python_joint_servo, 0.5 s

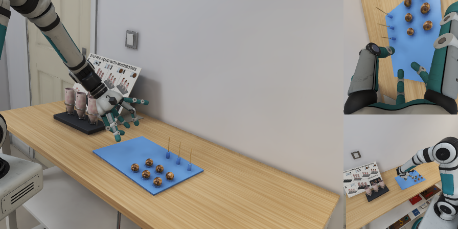R joints 3 11 126 -63 46 -37, 524 -184 952, 21 -65 -73, 23 76 -61, 55, tips 0 -36 147, 111 -36 131, 20 28 146, -21 29 146, -112 -37 129. Torso joints 595. Base. Camera -403 -588 1372, 91 24 -34, 30 -95 11
arm.servo_j([0.053, 0.185, 2.196, -1.098, 0.797, -0.649])
arm.gripper.move(0.055)
arm.move_thumb(0.000, -0.036, 0.147)
arm.move_index(0.111, -0.036, 0.131)
arm.move_middle(0.020, 0.028, 0.146)
arm.move_ring(-0.021, 0.029, 0.146)
arm.move_little(-0.112, -0.037, 0.129)
torso.move(0.595)
base.move(0.000, 0.000, 0.000)

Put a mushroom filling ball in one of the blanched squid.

arm.servo_j([0.362, 0.277, 2.107, -0.754, 0.619, -1.317])
arm.move_thumb(0.000, -0.035, 0.146)
arm.move_index(0.113, -0.037, 0.128)
arm.move_ring(-0.021, 0.028, 0.146)
